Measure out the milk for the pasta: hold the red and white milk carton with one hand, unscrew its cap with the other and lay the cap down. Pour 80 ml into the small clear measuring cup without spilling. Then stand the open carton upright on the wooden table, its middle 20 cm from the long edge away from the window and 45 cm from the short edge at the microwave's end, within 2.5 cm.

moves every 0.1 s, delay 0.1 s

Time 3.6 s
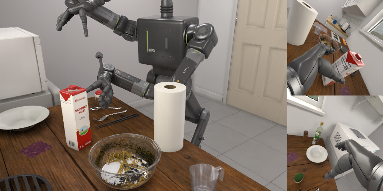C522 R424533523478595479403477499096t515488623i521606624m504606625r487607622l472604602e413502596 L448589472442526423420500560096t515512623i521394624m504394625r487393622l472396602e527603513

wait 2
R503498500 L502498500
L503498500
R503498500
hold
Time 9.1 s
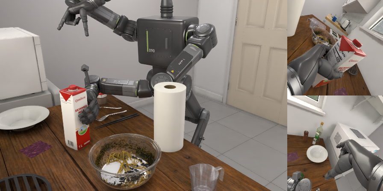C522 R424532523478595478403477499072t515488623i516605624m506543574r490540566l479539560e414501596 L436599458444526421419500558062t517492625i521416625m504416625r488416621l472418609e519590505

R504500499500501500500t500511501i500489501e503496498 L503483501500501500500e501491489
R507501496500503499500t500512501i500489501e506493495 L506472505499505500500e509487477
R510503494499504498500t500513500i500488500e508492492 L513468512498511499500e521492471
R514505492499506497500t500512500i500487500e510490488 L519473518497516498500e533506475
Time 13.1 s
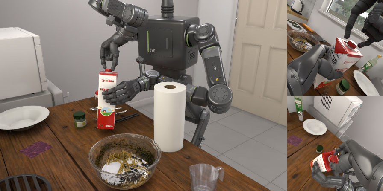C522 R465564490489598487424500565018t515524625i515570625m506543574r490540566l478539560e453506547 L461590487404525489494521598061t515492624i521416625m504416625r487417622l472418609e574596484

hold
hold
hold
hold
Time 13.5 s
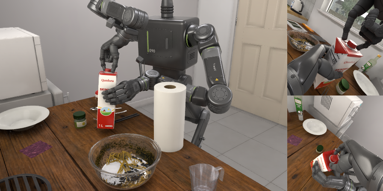C522 R464565490489598486424500565019t515523624i515571625m506543574r490540566l478539560e452507547 L461589487404525489494521598061t515492624i521416625m504416625r487417622l472418609e575596484

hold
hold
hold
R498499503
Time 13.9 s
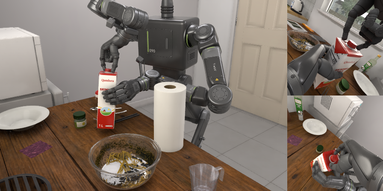C522 R464565490489598486424500565019t515523624i515571625m506543574r490540566l478539560e452507547 L461589487404525489494521598061t515492624i521416625m504416625r487417622l472418609e575596484

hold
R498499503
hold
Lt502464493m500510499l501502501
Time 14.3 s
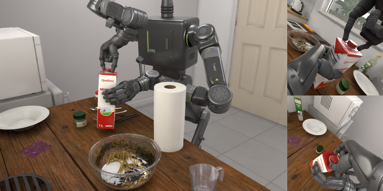C522 R464565491489598486424500565019t515523624i515571625m506543574r490540566l478539560e452507547 L461589487404525489494521598061t515492624i521416625m504416625r487417622l472418609e575596484

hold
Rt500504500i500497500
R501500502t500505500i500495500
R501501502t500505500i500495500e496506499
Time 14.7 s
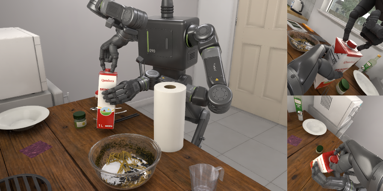C522 R464565491489598486424500565016t515526624i515569625m506543574r490540566l478539560e452507547 L461589487404525489494521598061t515492624i521416625m504416625r487417622l472418609e575596484

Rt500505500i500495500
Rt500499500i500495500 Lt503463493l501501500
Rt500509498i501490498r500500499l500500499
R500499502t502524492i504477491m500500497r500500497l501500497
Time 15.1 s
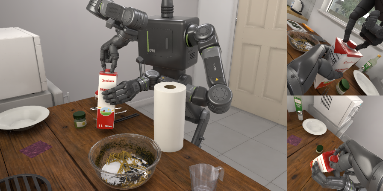C522 R464566491489598486424500565013t515526625i515565626m506543574r490540566l478539560e451508547 L461590487404525489494521598061t515493624i521416625m504416625r487417622l473418609e575596484

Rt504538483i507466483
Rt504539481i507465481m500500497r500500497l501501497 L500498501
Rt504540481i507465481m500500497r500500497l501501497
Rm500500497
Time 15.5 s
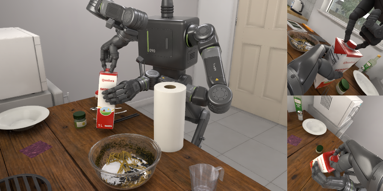C522 R464566491489598486424500565009t516529624i516563625m506544570r490540562l479540556e451508547 L461589487404525489494521598061t515493624i521416625m504416625r487417622l473418609e575596484

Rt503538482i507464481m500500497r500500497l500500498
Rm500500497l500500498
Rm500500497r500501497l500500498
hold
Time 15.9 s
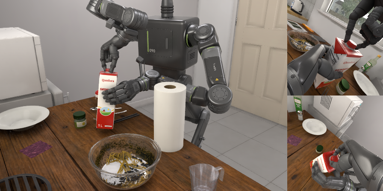C522 R464566491489598486424500565009t516529624i516563625m507544566r490540559l479540553e451508547 L461589487404525488494521598061t515493624i521416625m504416625r487417622l473418609e575596484

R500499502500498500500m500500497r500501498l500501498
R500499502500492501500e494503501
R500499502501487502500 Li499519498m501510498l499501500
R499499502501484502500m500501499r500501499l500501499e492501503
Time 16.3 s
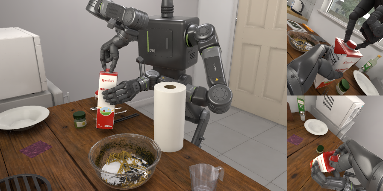C522 R464566491489598486419499558009t517529624i515563625m507544564r490541557l478541551e449509547 L461589487404525488494521598062t515493624i521416625m504416625r487417622l473418609e575596484

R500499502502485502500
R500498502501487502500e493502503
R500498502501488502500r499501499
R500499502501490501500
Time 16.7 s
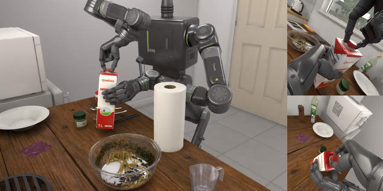C522 R464566491489598486409496542010t518529624i515563625m507545563r490542556l478542551e447509548 L461589487404525488494521598061t515493624i521416625m504417625r487417622l472418609e574596484

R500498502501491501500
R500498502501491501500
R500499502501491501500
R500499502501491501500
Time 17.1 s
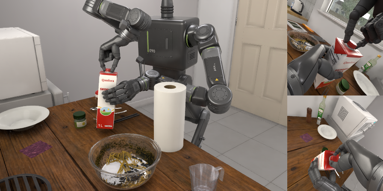C522 R464566491489598486405494530010t518529624i515563625m507545563r490543556l478542551e446508549 L461589487404525488494521597061t515493624i521416625m504417625r487417622l472418609e574596484

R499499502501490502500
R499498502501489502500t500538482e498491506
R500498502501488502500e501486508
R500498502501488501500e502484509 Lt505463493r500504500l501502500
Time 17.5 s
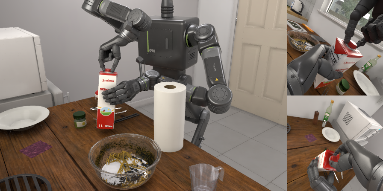C522 R464565490489598486402491516010t515529624i516563625m507545563r490543556l478542551e445505552 L461589487404525488494521597061t514493624i521416625m504417625r487417622l472418609e575596484

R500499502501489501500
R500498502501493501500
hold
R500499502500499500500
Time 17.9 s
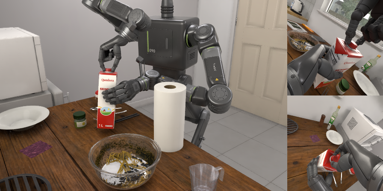C522 R464565490489598486401489505009t513530624i516563625m507545563r490543556l478542551e445502553 L461589487404525488494522597062t515493624i521416625m504417625r487417622l473418609e574596484

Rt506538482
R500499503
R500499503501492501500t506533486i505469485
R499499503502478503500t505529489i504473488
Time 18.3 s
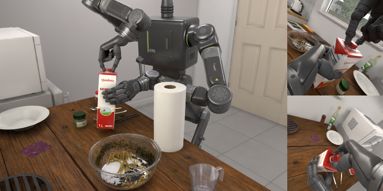C522 R464566490489598486401489501010t513530624i516563625m507545563r490543556l478542551e445502554 L461589487404525488494522597062t515493624i521417625m504417625r487417622l473418609e574596484

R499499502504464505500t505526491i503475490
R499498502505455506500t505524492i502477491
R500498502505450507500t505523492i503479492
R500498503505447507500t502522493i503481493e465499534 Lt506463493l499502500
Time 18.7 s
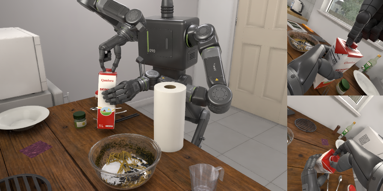C522 R464565490489598486416483448011t516529624i516563625m507545563r490543556l478542551e435500563 L461589487404525488494522597062t515493624i521416626m504417625r487417622l473419609e574596484

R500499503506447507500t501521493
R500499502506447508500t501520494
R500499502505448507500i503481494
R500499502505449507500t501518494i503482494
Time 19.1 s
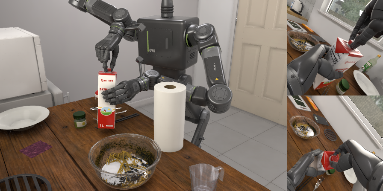C522 R464565491489598487472484405011t516529624i515564625m507545563r490543556l478542551e422503576 L461589487404526488494521597062t516493625i521416626m504417625r487418622l472419609e574596484

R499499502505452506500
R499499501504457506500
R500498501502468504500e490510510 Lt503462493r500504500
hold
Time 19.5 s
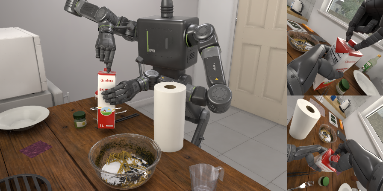C522 R464565491488598486530490405010t516529624i515565625m507545563r490543556l478542551e415509583 L461590487404526488494521598062t517493625i520416626m504417625r487418622l472419609e574596484

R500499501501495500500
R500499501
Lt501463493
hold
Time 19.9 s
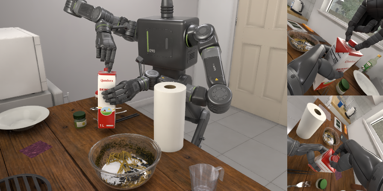C522 R464565491489598486534490407010t516529624i515565625m507545563r490543556l478542551e414509583 L461589487404526489494521598062t517493625i520416626m504417625r487418622l472419609e574596484

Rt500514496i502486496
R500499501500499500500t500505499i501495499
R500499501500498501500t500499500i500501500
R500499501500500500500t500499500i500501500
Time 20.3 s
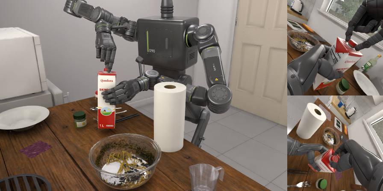C522 R464565491489598486535491407012t516528624i515566626m507545563r490543556l478542551e414510583 L461589487404526489494521598062t516493625i520416626m504417625r487418622l472419609e574596484

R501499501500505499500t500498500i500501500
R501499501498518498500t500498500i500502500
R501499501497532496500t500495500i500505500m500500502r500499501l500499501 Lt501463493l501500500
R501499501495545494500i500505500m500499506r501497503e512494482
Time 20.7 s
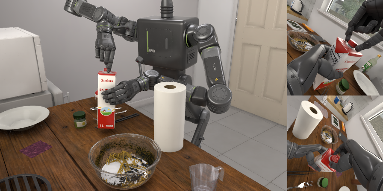C522 R464565491489598487514488402017t516525624i515569626m507545563r490542556l478542551e416506582 L461589487404526489494521598062t516493625i520416626m504417625r487418622l472419609e574596484

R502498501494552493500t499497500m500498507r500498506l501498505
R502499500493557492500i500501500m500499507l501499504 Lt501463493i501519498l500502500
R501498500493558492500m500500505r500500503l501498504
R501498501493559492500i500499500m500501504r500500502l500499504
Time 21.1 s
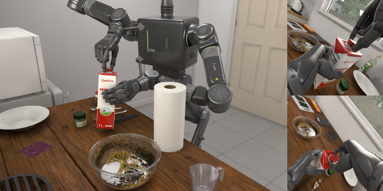C522 R464565491490598486443483420020t515522624i515572626m507543572r490540562l479539555e426504570 L461589487404525489494521598062t516493624i521416626m504417625r487418622l472419609e575596484

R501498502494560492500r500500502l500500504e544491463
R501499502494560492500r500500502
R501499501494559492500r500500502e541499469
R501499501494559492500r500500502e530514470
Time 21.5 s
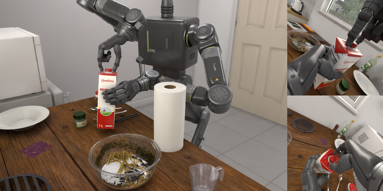C522 R464565491489598486402487487021t515522624i515572626m507544574r490540564l478539559e441502556 L461589487404525489494521598062t516493624i521416626m504417625r487418622l472419609e575596484

R501498501494558492500r500500502e519528471
R500500502495553492500e516524477
R500499502495545493500e518507487
R500499503496529496500
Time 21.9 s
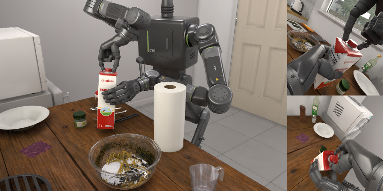C522 R464565491489598486418499557021t515522624i515572626m507544574r490540566l478539559e449509547 L461590487404525489494521598062t516493624i521416626m504417625r487418622l472419609e575596484

hold
hold
hold
hold
